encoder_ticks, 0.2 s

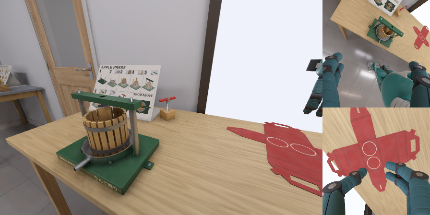R joints 82 68 -72 66 95 -86 -120, 550 -417 155, 0 0 -100, -71 71 0, 35, tips 0 -27 145, 12 26 146, -12 26 146. L joints 90 133 -45 109 -40 96 -68, 251 414 485, 37 -30 -88, 3 -94 33, 126, tips 0 75 145, 12 -74 147, -12 -74 147. Torso joints 483. Base. Head 4 21. Camera 201 8 277, 93 7 -36, 8 -100 0
2979,2827,1225,2804,3130,1071,687,35,0,-27,145,12,26,146,-12,26,146,3068,3567,1535,3287,1597,3135,1277,126,0,75,145,12,-74,147,-12,-74,147,483,0,0,2048,2097,2288

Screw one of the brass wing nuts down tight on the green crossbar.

2979,2829,1225,2806,3131,1071,688,35,0,-27,145,12,26,146,-12,26,146,3069,3569,1535,3288,1597,3135,1276,126,0,75,145,12,-74,147,-12,-74,147,483,-10,-32,2002,2097,2288
